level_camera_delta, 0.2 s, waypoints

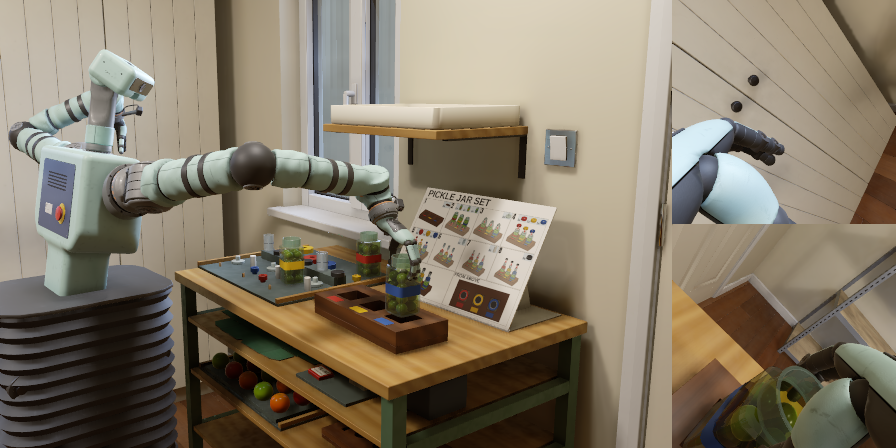R 140 374 1391, 0 100 0, 54 0 -84, 52, tips 12 8 104, 18 73 106, 3 73 105. L -684 178 2162, 0 100 0, 26 -1 -97, 81, tips 13 10 103, 18 -89 104, 3 -90 105. Base. Camera 525, 0 19 98, 100 1 0

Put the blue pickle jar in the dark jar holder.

R502501492500500500485t503529494i500482498m500489498 L499500500500501500500 B500500500
